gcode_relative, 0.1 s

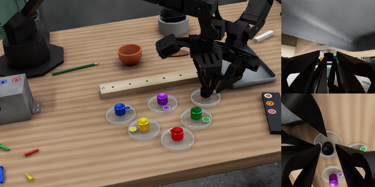R 400 -21 754, 0 0 -100, 99 -14 0, 31. L 381 0 742, 46 -68 -58, 83 56 0, 36. Camera 1090 -263 1258, -81 10 -57, 18 98 -9

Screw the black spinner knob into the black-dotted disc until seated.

T1 G91 G1 X-0.1 Y0.0 Z-1.1 A0.0 B0.0 C12.0 S38.3
T2 G91 G1 X0.0 Y0.0 Z0.0 A0.0 B0.0 C0.0 S36.4
